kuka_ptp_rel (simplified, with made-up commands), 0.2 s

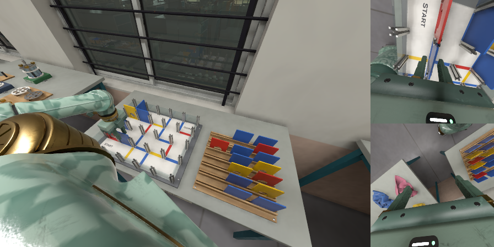R joints 115 -20 68 96 3 154 30, 403 -412 461, 0 0 -100, 0 100 0, 110. L joints 112 120 -124 118 99 -88 -43, 216 541 92, 0 0 -100, 95 33 0, 28. Torso joints 325. Base. Head 41 48. Camera 131 52 591, 51 44 -74, 65 -76 0

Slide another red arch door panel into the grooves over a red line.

R: PTP_REL {A1 0.10, A2 -0.02, A3 0.02, A4 -0.06, A5 -0.08, A6 0.02, A7 0.03}
L: PTP_REL {A1 -1.07, A2 1.14, A3 6.36, A4 2.25, A5 5.24, A6 -6.33, A7 2.27}
